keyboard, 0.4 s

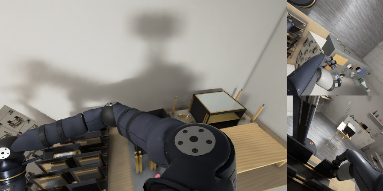R -355 543 113, 0 100 0, 19 0 -98, 1, tips 15 38 124, 24 54 126, 7 54 125, -10 42 56, -22 41 51. L -625 272 52, -99 14 8, -14 -99 1, 36, tips 15 -21 124, 24 -73 125, 7 -72 125, -10 -40 66, -21 -39 59. Base. Head -60 36. Camera 687, 0 59 81, 100 0 0

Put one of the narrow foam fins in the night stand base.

R> r88 x1 L> x1
